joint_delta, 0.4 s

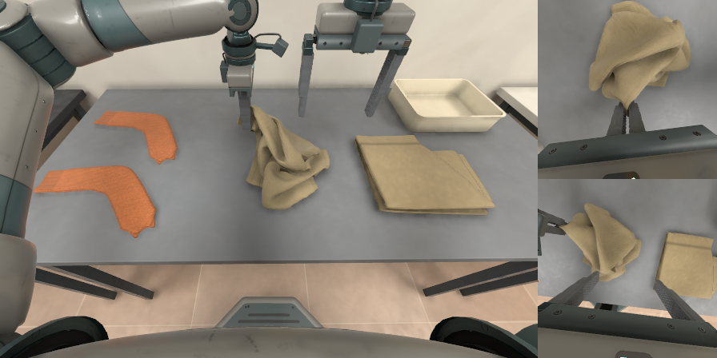R joints 115 35 -89 112 -65 97 -101, 504 -137 1031, 0 0 -100, 0 -100 0, 128. L joints 100 23 -90 96 99 -93 -16, 603 60 918, 0 0 -100, -100 0 0, 7. Torso joints 570. Base. Head 0 53. Camera 130 0 1287, 60 0 -80, 0 -100 0

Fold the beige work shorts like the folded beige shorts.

L555523537472553435463499 B500500500
